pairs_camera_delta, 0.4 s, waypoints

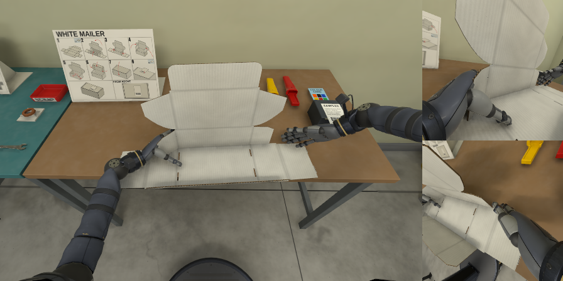R 298 35 668, -65 76 3, -29 -28 92, 29, tips 55 104 75, 27 143 96, 4 153 102, -17 147 95, -39 121 88. L -115 31 724, 88 21 43, -12 97 -23, 96, tips 26 10 124, 22 -108 123, 4 -106 125, -12 -107 122, -28 -105 102. Base. Head 0 52. Camera 1419, 0 -62 -79

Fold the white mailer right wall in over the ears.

R: position x=+4 y=+17 z=-10 rotation rx=-1.0 ry=+0.8 rz=+0.3 grip=+1 thumb thumb_x=+0 thumb_y=+0 thumb_z=+0 index index_x=+0 index_y=+0 index_z=+1 ring ring_x=-6 ring_y=-4 ring_z=+4 little little_x=-1 little_y=+2 little_z=-2 | L: position x=-1 y=+12 z=+11 rotation rx=+1.9 ry=-1.0 rz=+1.3 grip=-1 thumb thumb_x=-34 thumb_y=+12 thumb_z=-10 index index_x=+0 index_y=-3 index_z=-2 middle middle_x=+0 middle_y=+0 middle_z=+0 ring ring_x=+0 ring_y=+0 ring_z=-1 little little_x=+0 little_y=+0 little_z=+0 | base forward=+0 left=+0 turn_left=+0.0 | head pan=+0.2 tilt=-0.2
